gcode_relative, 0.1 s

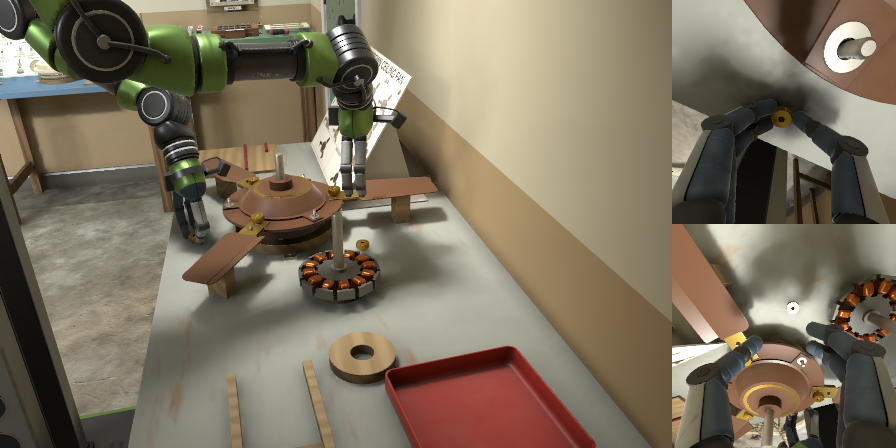R 554 -66 126, 0 -1 -100, -38 -93 1, 48, tips 0 -33 146, 12 32 146, -12 32 147. L 261 32 18, -2 5 -100, 33 -94 -5, 18, tips 0 18 144, 12 -16 146, -12 -19 147. Base. Camera 312 -995 526, 19 87 -45, 97 -23 -4

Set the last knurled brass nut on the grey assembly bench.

T1 G91 G1 X-0.3 Y0.8 Z3.3 A0.0 B0.0 C0.0 S48.4
T2 G91 G1 X0.4 Y0.1 Z3.8 A0.0 B0.0 C0.0 S22.6
T2 M100 (index) 0.0 -1.3 0.0
T2 M100 (middle) 0.0 -1.2 0.0
